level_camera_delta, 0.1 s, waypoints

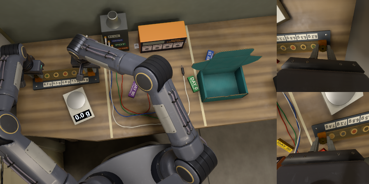R -206 1079 408, 0 100 0, -100 0 2, 27. L -434 1078 381, 0 100 0, -100 0 3, 27. Base. Camera 1965, 0 96 27, 100 0 0

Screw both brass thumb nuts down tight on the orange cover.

R502500502500575500494 L500501500500574499494 B500500500
